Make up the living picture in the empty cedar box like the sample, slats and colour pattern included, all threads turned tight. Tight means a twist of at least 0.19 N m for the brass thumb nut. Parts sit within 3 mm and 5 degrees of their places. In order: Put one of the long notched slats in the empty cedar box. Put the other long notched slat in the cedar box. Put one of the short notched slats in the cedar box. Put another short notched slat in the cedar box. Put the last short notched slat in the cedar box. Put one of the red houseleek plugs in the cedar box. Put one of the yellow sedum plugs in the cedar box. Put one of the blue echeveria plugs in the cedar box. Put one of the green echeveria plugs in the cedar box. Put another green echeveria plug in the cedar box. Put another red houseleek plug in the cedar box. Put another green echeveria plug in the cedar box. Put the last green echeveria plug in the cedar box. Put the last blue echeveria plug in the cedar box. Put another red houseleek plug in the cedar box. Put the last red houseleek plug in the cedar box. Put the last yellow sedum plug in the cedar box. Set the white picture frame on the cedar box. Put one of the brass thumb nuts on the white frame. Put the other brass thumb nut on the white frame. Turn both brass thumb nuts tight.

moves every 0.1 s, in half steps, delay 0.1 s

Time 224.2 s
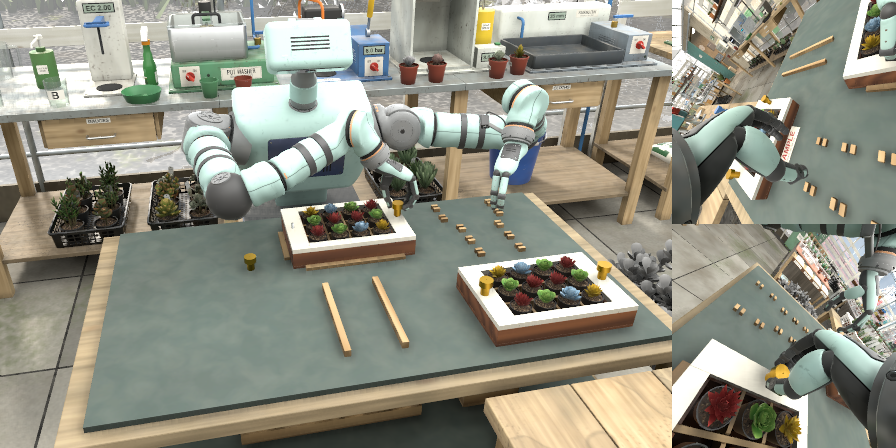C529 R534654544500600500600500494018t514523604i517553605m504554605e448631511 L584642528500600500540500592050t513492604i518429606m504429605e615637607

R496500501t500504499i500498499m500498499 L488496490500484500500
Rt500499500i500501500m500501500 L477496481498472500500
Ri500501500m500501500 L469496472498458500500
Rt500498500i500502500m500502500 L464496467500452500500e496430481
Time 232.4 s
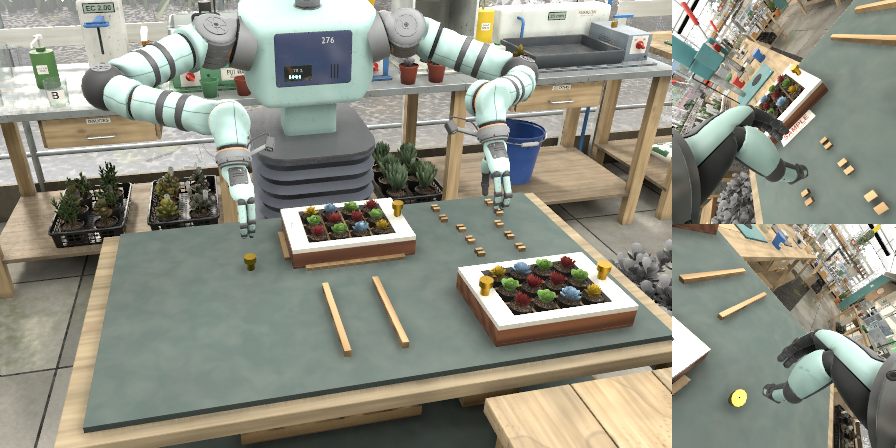C529 R458644503500600501521501402037t513515604i517564606m504564606e384589555 L581643529501600501479499598050t513492604i518429606m504429605e613604618

hold
hold
hold
hold
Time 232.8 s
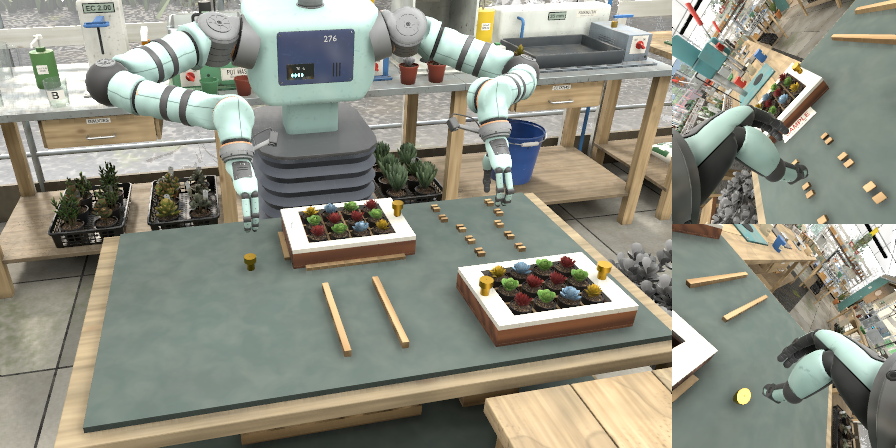C529 R459642505500600500521500402037t513515604i517564606m504564606e384589555 L582642532500600500479500598050t513492604i518429606m504429605e614604619

R497502505500492500500t500499500i500501500m500501500
R495504513500484500500
R494518521500472500500
R491536525500464500500
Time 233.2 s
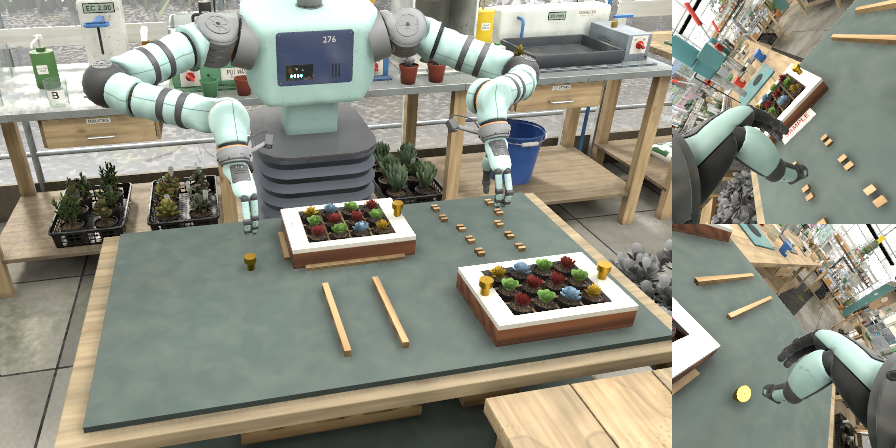C529 R458644506500600500530500404038t513514604i517564606m504565606e383589556 L582642531500600500479500598050t513492604i518429606m504429605e614604619

R491550516500474498500
R494556509500488498500
R499544504500496500500
R502524502
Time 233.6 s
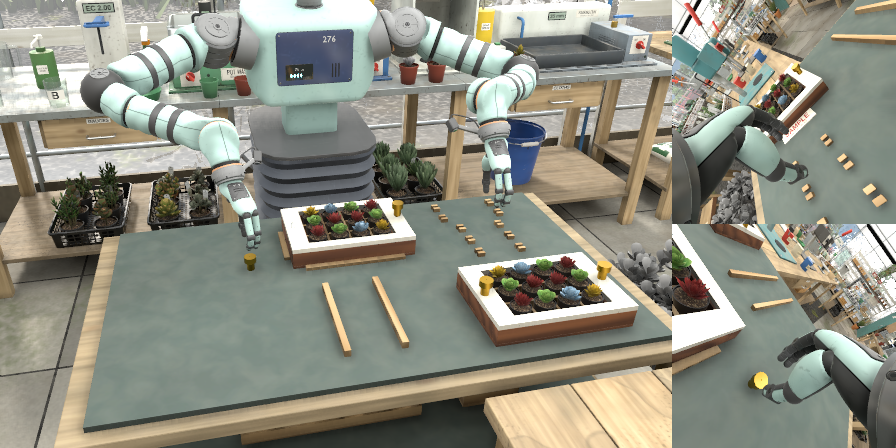C529 R457655509500600500545500411038t513514604i517564606m504565606e379594560 L582642531500600500479500598050t513492604i518429606m504429605e614604619

R500508502
R499500504
hold
hold
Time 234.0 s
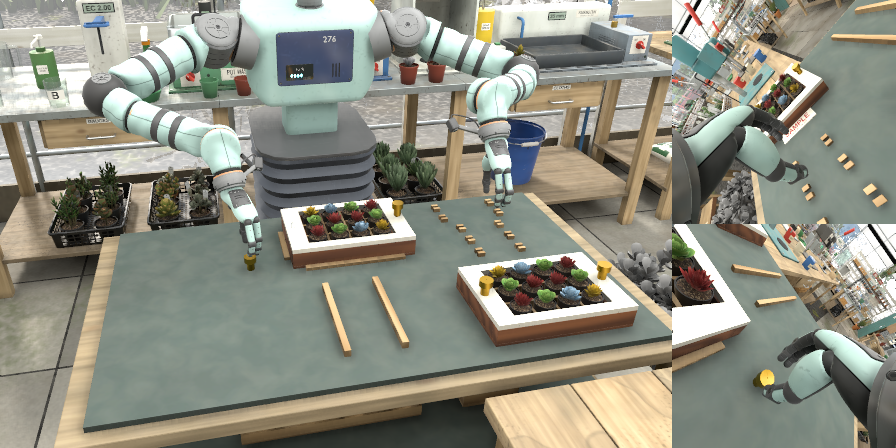C529 R457658509500600500545500411038t513514604i517564606m504565606e380597560 L582642531500600500479500598050t513492604i518429606m504429605e614604619

hold
R500506502
R500516502
R500524502
R497528504
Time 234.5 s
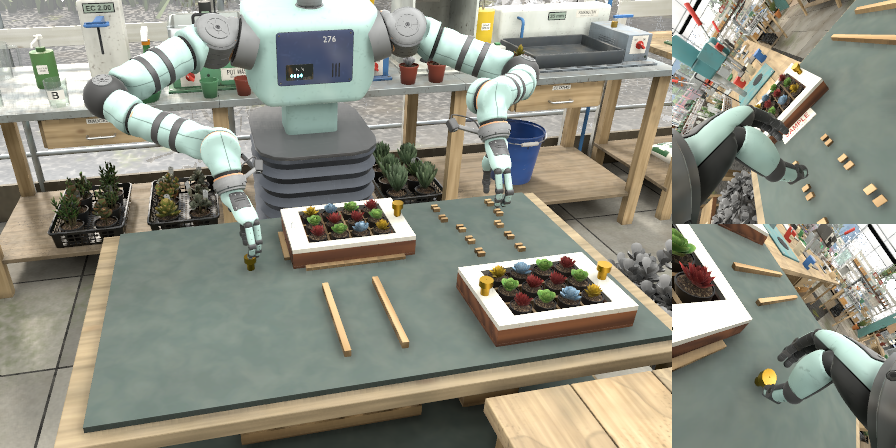C529 R457660509500600500545500411038t513514604i517564606m504565606e380598560 L582642531500600500479500598050t513492604i518429606m504429605e614604619

R497522504
R500516502
hold
R500500502
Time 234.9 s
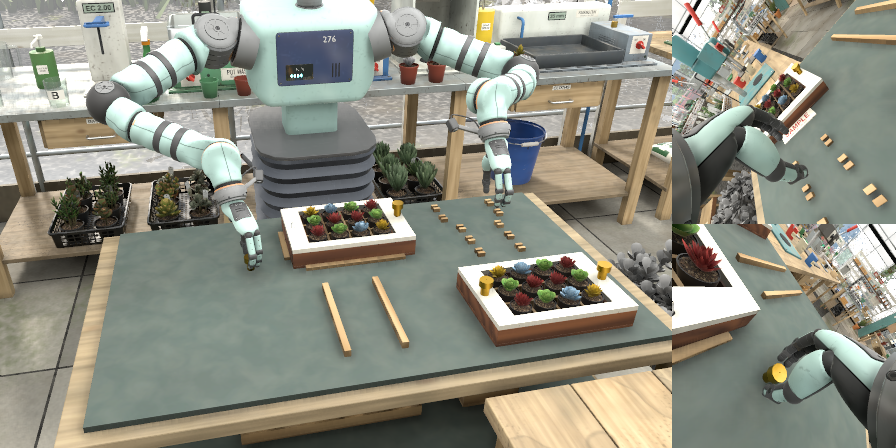C529 R457666509500600500545500411038t513514604i517564606m504565606e381601561 L582642531500600500479500598050t513492604i518429606m504429605e614604619

hold
hold
Rt500503500i500496500m500496500
Rt500505500i500494500m500494500
Rt500505500i500494500m500494500
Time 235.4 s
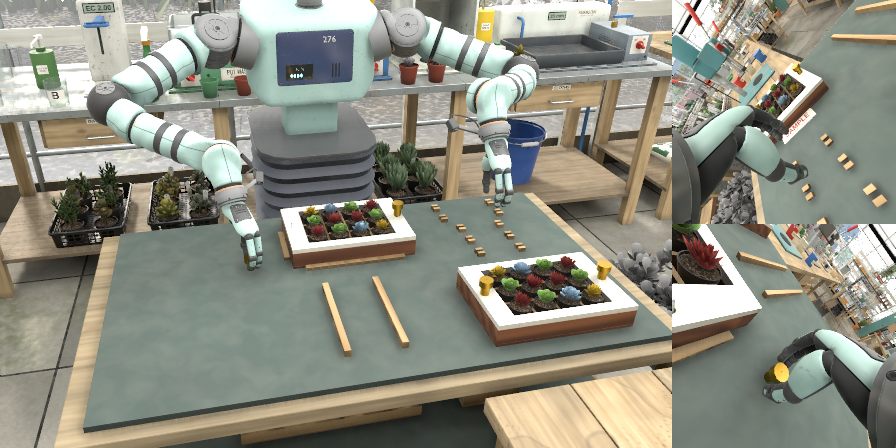C529 R457666509500600500545500411037t513514604i517564606m504564606e381602561 L582642531500600500479500598050t513492604i518429606m504429605e614604619

Rt500505500i500494500m500494500
Rt500504500i500494500m500494500
Rt500504500i500494500m500494500
Rt500504500i500493500m500494500
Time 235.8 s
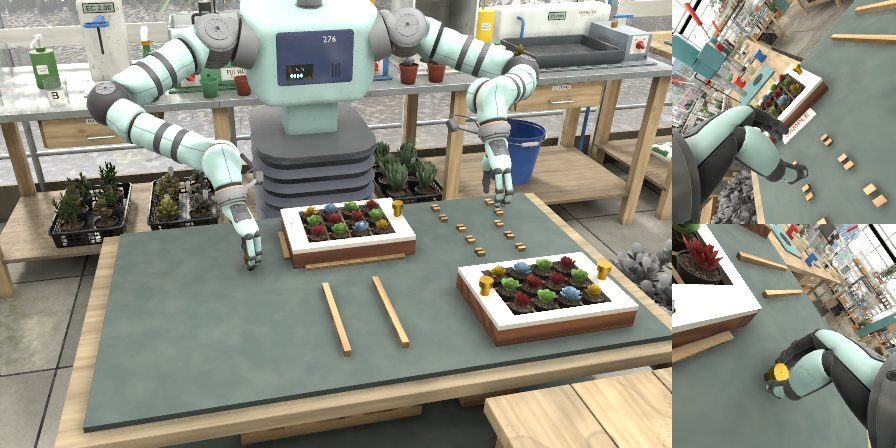C529 R457666509500600500545500411024t513520605i517556606m504556606e381602561 L582642531500600500479500598050t513492604i518429606m504429605e614604619

Rt499500500i500499500m500494500
Rt500504499i500496499m500499499
Rt501509498i500495498m500499498
R500494502t501510498
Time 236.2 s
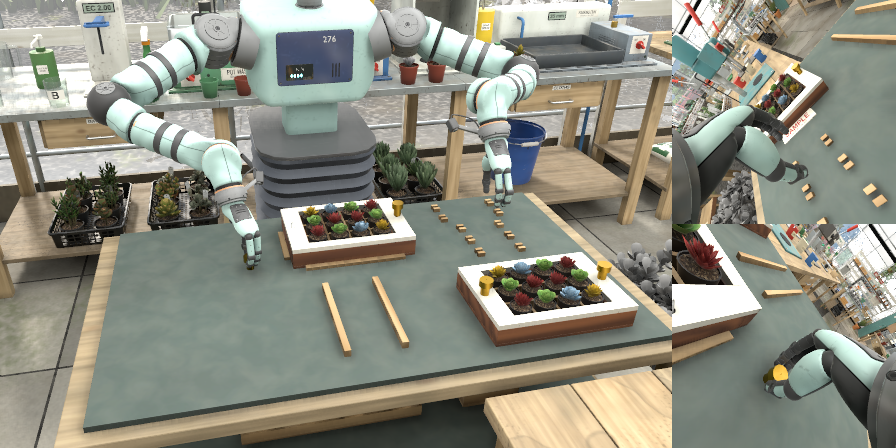C529 R457666509500600500545500411020t513520605i518553606m504552606e381602561 L582642531500600500479500598050t513492604i518429606m504429605e614604619

R500478502t500510498i500494498m500497499
R500460502m500496499
R500438502500498500500
R503420507t501510498i499493498
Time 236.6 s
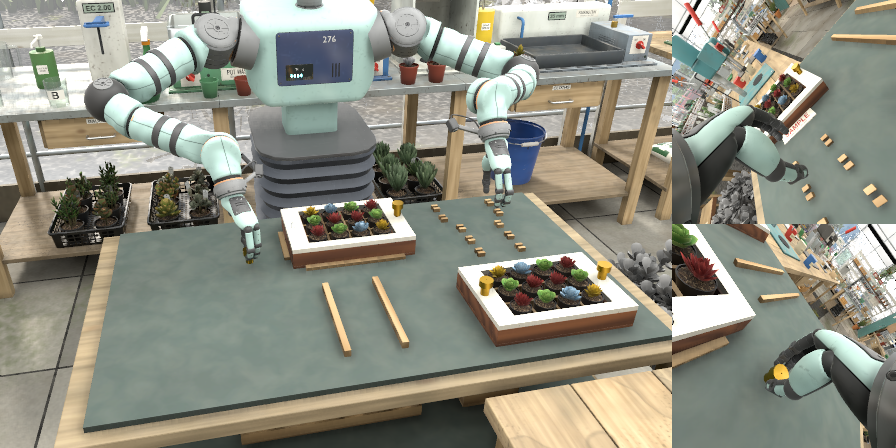C529 R457660509500600500545500411019t513522605i518553606m503553606e380599560 L582642531500600500479500598050t513492604i518429606m504429605e614604619

R523420527500492500500t501511498i499492498
R545434550500484500500t501512497m500495499
R564460570500476500500e522486480
R574486580500472500500m500495498
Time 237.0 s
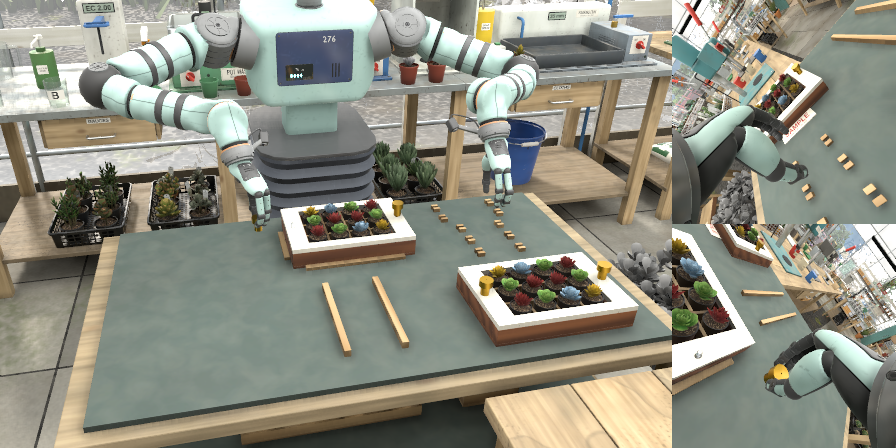C529 R464645517500600500553500415018t513522605i518552606m503553606e380591559 L582642531500600500479500598050t513492604i518429606m504429605e614604619

R567504572500474500500 L500498502
R554516558502480498500
R530522534
R509522514500496500500
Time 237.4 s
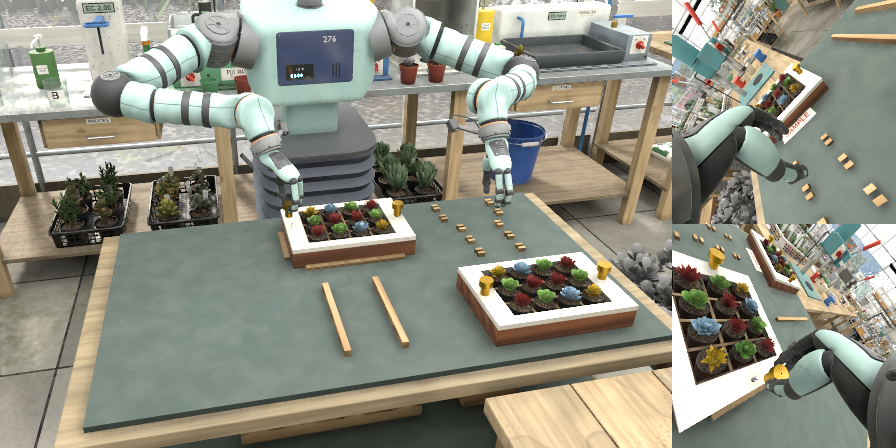C529 R477647531500600500566500425018t513522605i518552606m503552606e386594555 L582643531500600500479500598050t513492604i518429606m504429605e613604619

R499512504
R498502502
hold
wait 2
R502502500
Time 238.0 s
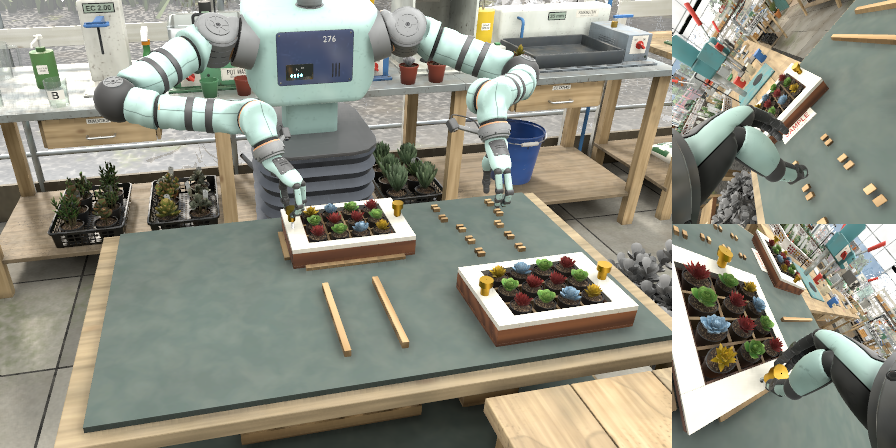C529 R477650531500600500567500426018t513522605i518552606m503552606e387597555 L582642531500600500479500598050t513492604i518429606m504429605e613604619

R504506499
R502504498
R500502502
R500500502
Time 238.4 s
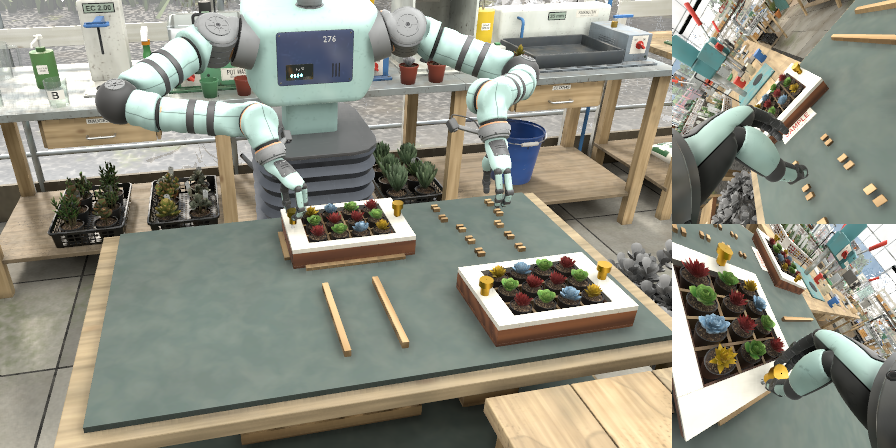C529 R478651531500600500567500426018t513522605i518552606m503552606e388598554 L582642531500600500479500598050t513492604i518429606m504429605e613604619

R500500502
R500500502
R499500504
R498500502
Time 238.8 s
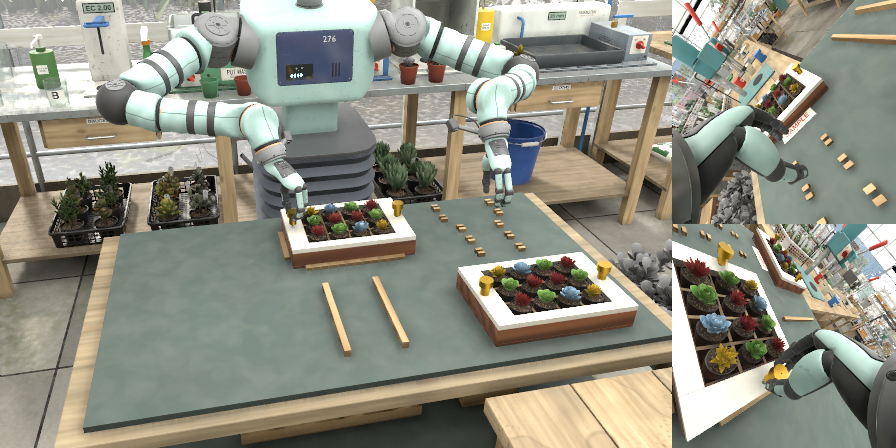C529 R478652531500600500567500426018t513522605i518552606m503552606e388599554 L582642531500600500479500598050t513492604i518429606m504429605e613604619

R496500499
R498500500
R502500502
hold
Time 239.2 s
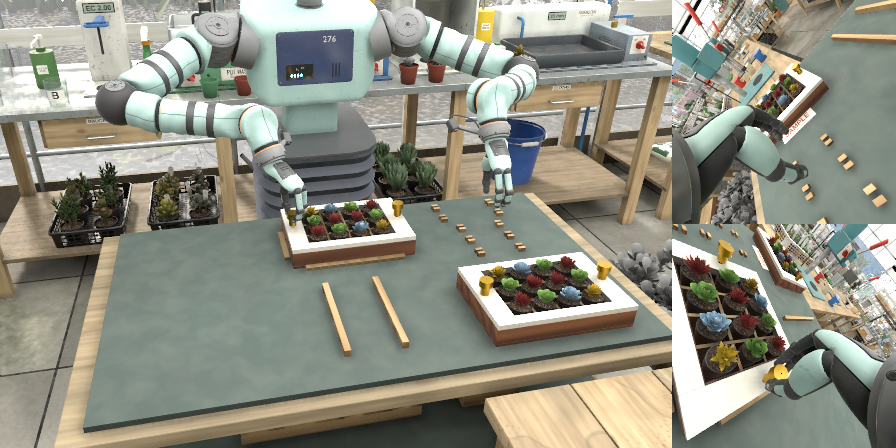C529 R478653531500600500567500426018t513522605i518552606m503552606e388599555 L582642531500600500479500598050t513492604i518429606m504429605e613604619

hold
hold
R500500502
R500502502
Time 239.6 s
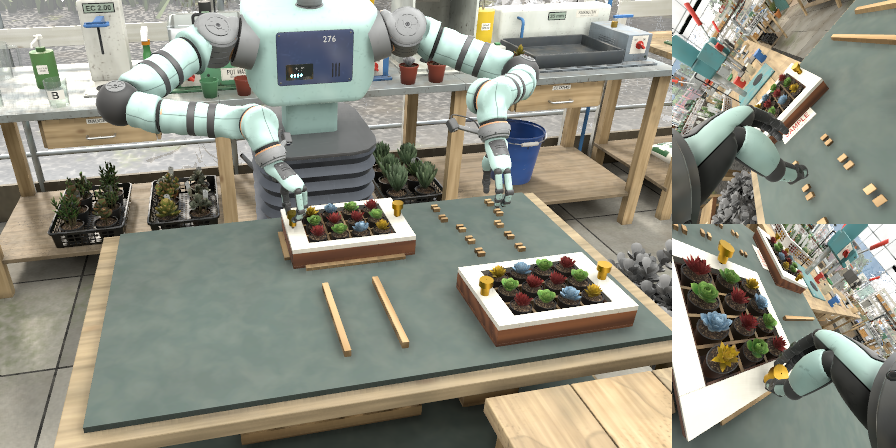C529 R478653531500600500567500426018t513522605i518552606m503552606e388599555 L582642531500600500479500598050t513492604i518429606m504429605e613604619

hold
R500500500
hold
hold
hold
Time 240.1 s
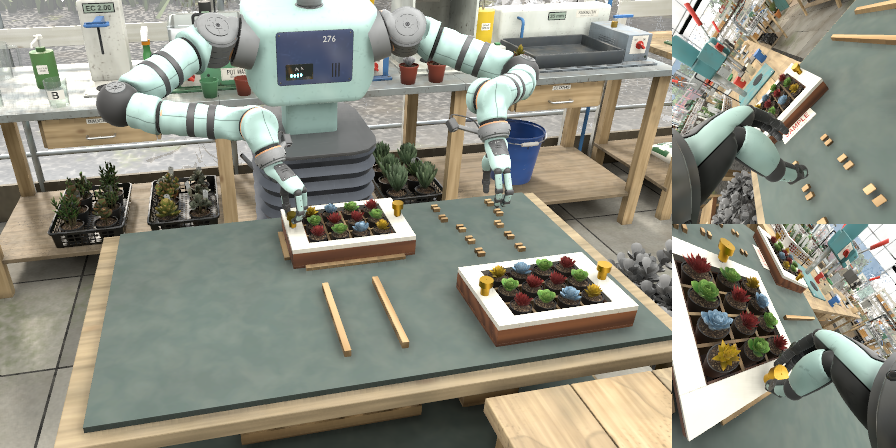C529 R478653531500600500567500426018t513521605i518551606m503552605e388600555 L582642531500600500479500598050t513492604i518429606m504429605e613604619

R500500502t500506499i500496499m501498500 L485498505500498500500t500495500i500505500m500505500
Rt500501500i500501500m500500501 L466500510500494500500
Rt500499500m500501500 L438502516500490500500t500495500m500505500
Rt500499500i500502500m500502499 L412504521500488500500t500498500m500501500
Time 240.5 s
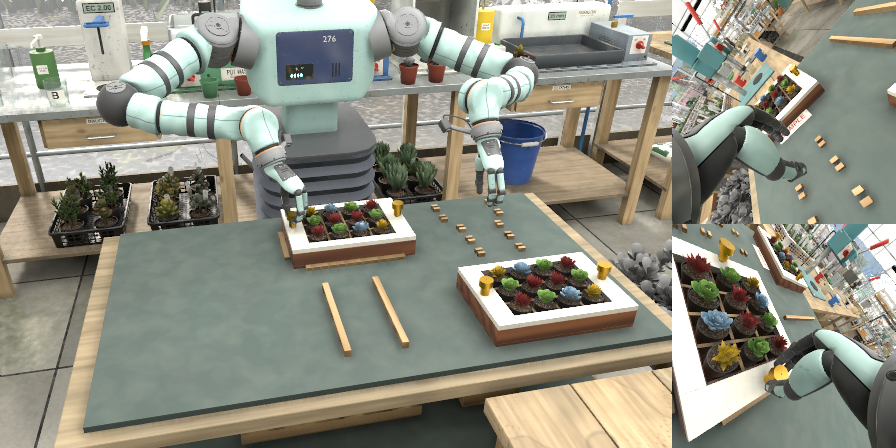C529 R478654531500600500567500426020t513520605i518552606m503552606e388600555 L576643532500600500476500597042t513488605i518433606m504433605e613605618

Rt500498500i500502500m500503499 L397506525500486500500t500493499i500505499m500503499
Rt500498500i500503500m500503500 L393506528500484500500t500499500i500501500m500501500
R500496502t500494500i500509500m500508500 L393506528500484500500t500494499i500505499m500503499
R500494502t500496500 L397504527500484500500t500501500i500500501m500501500
